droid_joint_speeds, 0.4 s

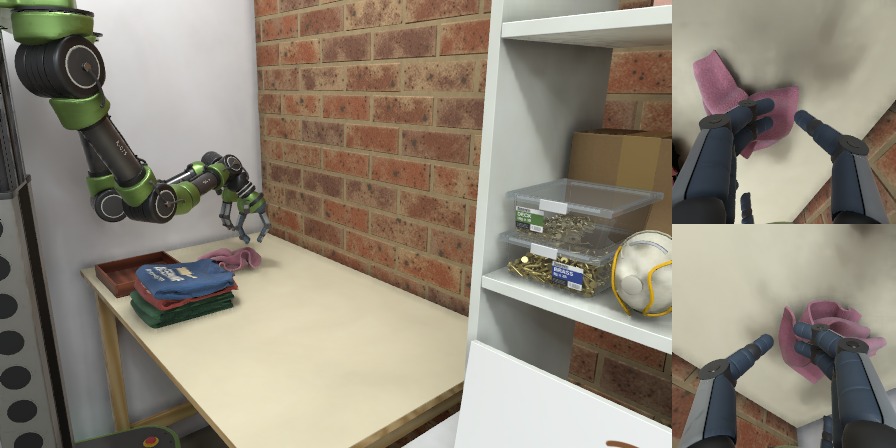R joints -46 27 74 -36 -83 -117, 528 150 108, 0 0 -100, -95 32 0, 22, tips 0 -20 145, 12 19 147, -12 18 147. L joints 12 0 111 -12 -73 -163, 507 330 109, 0 0 -100, 88 48 0, 22, tips 0 20 145, 12 -19 147, -12 -19 147. Torso joints 678. Base. Camera 196 -1382 587, 36 89 -27, 93 -38 0

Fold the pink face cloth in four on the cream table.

[0.01, 0.05, -0.14, 0.02, 0.10, 0.06, 0.82, 0.000, 0.000, 0.000, 0.000, 0.000, 0.000, 0.000, 0.000, 0.000, 0.00, 0.01, -0.09, -0.03, 0.06, 0.11, 0.82, 0.000, 0.000, 0.000, 0.000, 0.000, 0.000, 0.000, 0.000, 0.000, 0.001, 0.000, 0.000, 0.000]
